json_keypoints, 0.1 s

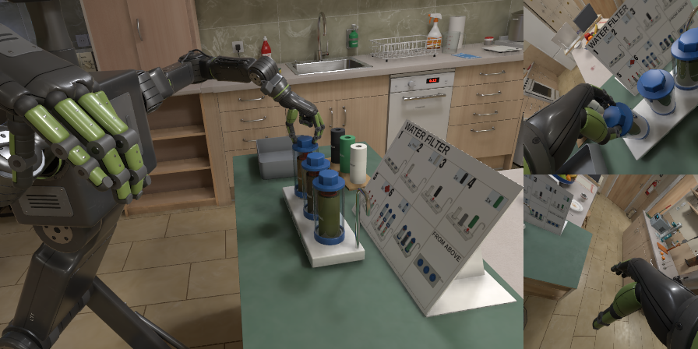R 309 -382 462, 0 0 -100, 100 0 0, 96, tips 15 -12 123, 21 106 124, 4 106 125, -13 107 122, -28 104 102. L 437 378 217, 1 -2 -100, -100 -7 -1, 38, tips 15 -20 124, 24 -73 126, 6 -74 125, -10 -42 56, -22 -41 52. Base. Camera 543 -652 595, -21 88 -42, 98 19 -9
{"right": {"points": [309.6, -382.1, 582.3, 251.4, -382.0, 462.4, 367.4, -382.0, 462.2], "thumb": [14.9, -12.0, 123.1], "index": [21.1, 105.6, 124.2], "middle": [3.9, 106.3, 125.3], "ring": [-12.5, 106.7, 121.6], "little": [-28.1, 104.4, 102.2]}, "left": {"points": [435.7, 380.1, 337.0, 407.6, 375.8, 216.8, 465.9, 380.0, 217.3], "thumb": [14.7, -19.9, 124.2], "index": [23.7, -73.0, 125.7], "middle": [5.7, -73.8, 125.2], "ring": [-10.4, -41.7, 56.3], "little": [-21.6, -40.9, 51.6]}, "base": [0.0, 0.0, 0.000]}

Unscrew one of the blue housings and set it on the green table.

{"right": {"points": [309.0, -382.1, 582.4, 250.9, -382.0, 462.5, 366.9, -382.0, 462.4]}, "left": {"points": [435.6, 380.4, 337.0, 417.0, 369.2, 217.0, 455.5, 389.2, 217.0], "thumb": [18.4, -48.1, 116.3], "index": [21.8, -57.3, 122.1], "middle": [6.2, -58.5, 120.0], "ring": [-10.3, -43.6, 55.4], "little": [-21.6, -41.8, 50.6]}, "base": [-0.1, -0.1, 0.000]}
